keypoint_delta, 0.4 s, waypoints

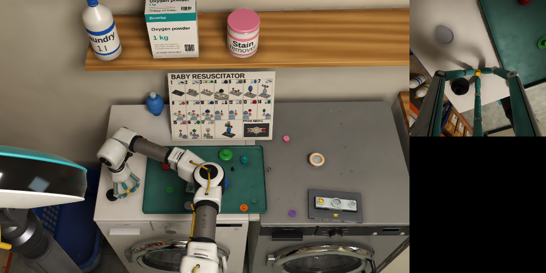R -367 1549 742, 0 100 0, 57 0 -82, 18, tips 0 -15 199, 13 8 200, -14 8 199. Base. Camera 1564, -3 84 54, 100 4 0

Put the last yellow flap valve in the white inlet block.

R500500500511499485490499515t500509500i492495500m507496500 B500500500
